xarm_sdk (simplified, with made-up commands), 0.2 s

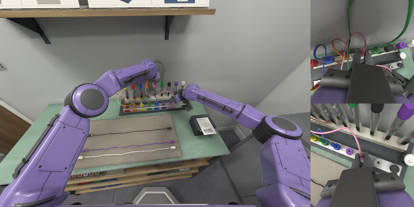R 679 -126 97, 52 38 -77, 60 -80 0, 13. L 764 4 202, 63 -14 -76, -23 -97 -1, 13. Base. Head 0 46. Camera 131 0 621, 70 0 -72, 0 -100 0
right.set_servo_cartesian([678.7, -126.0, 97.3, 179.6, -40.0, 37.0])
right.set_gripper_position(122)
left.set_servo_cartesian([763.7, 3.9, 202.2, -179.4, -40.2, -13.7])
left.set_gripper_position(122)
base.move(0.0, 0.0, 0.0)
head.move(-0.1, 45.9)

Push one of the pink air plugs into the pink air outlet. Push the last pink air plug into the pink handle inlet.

right.set_servo_cartesian([679.0, -126.1, 83.2, 180.0, -39.6, 36.8])
right.set_gripper_position(1)
left.set_servo_cartesian([763.9, 3.7, 188.0, -179.6, -39.7, -13.1])
left.set_gripper_position(1)
